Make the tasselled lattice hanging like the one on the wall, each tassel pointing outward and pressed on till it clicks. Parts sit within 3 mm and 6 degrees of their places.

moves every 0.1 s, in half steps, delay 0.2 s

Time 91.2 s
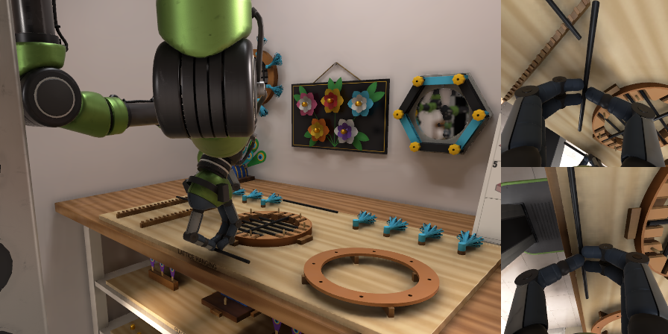C510 R482572431505600504570494571000t500491629i512505631m488505631e489500356 L478566493494600502599507489002t500509629i512491631m488491630e408500427

L584498426499580502500t500496498i500505497
L566500441499564502500
L548504456500548500500
L530508471500530500500
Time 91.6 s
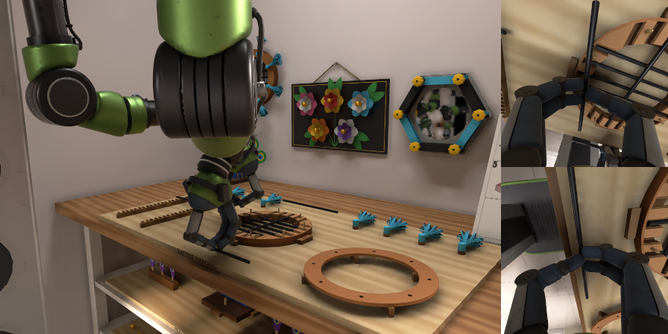C510 R482572430505600504570494571000t500491629i512505631m488505631e489500356 L493566480494600506582508444002t500510629i512491630m488491630e414500433

L516510484500516500500
L507508492
L502506497
Rt500516489i500486490m500486490
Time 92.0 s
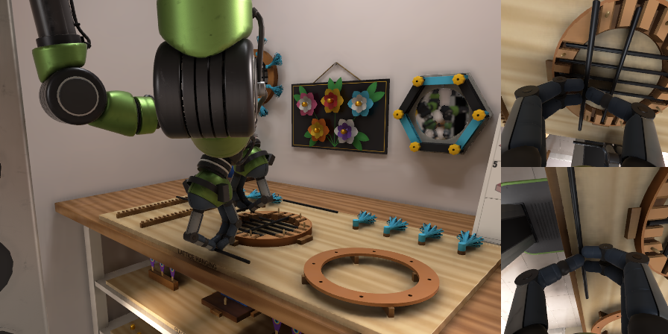C510 R482572430505600504570494571000t500491629i512505631m488505631e489500356 L498567476494600507571509430002t500510629i512491630m488491630e418499435

hold
L498500499
hold
hold
